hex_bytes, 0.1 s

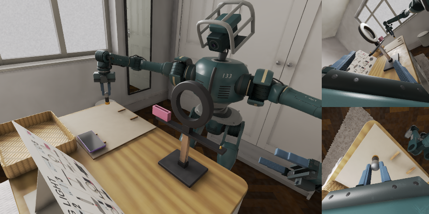R -296 418 971, 0 100 0, 99 0 15, 23. L 344 367 414, -89 -15 43, 15 79 59, 110. Base. Camera 1334, 2 45 89, 100 -4 0

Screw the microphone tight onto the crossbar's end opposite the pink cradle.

800800800800800800D2180080080080080080000085889D850
